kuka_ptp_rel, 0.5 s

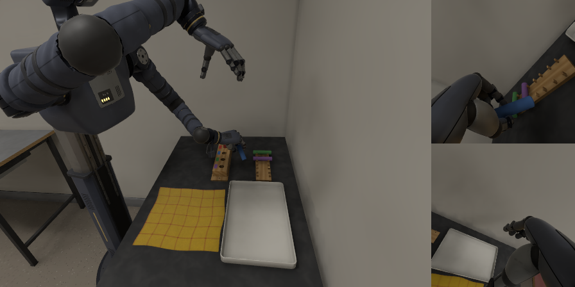R joints 108 10 -79 96 -108 99 -97, 506 53 524, 0 0 -100, 100 0 0, 96, tips 15 -12 123, 21 106 124, 4 106 125, -13 107 122, -28 104 102. L joints 9 37 -46 105 -34 -82 68, 496 314 107, 24 51 -83, -87 -27 -42, 9, tips 15 -29 124, 15 -62 125, 7 -45 63, -10 -43 56, -22 -42 51. Torso joints 823. Camera 714 -588 685, -31 81 -50, 95 32 -7

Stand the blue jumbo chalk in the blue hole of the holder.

R: PTP_REL {A1 -0.01, A2 0.05, A3 0.01, A4 0.06, A5 0.00, A6 0.00, A7 0.01}
L: PTP_REL {A1 -3.14, A2 18.38, A3 -8.38, A4 11.64, A5 2.11, A6 11.88, A7 -20.36}
L: GRIP(0.0)
L: SET_middle({middle_x 0.0, middle_y 0.0, middle_z 1.1})
